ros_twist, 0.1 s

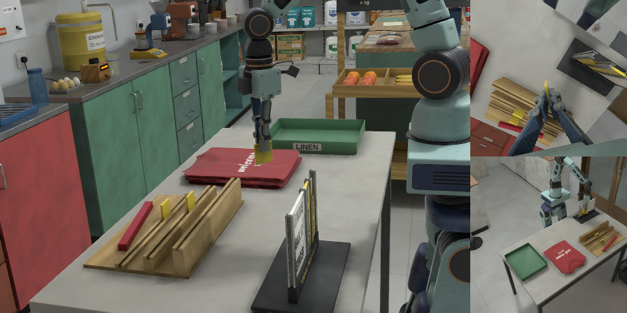R 431 71 1071, 1 1 -100, -70 72 -1, 5. Base. Camera 90 1330 1498, 29 -90 -33, -96 -29 -7

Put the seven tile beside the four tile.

twist: {linear: {x: -0.191, y: 0.126, z: 0.065}, angular: {x: 0.01, y: 0.07, z: -0.74}}
gripper: {position: 0.000}
cmd_vel: {linear: {x: 0.000, y: 0.000}, angular: {z: 0.00}}
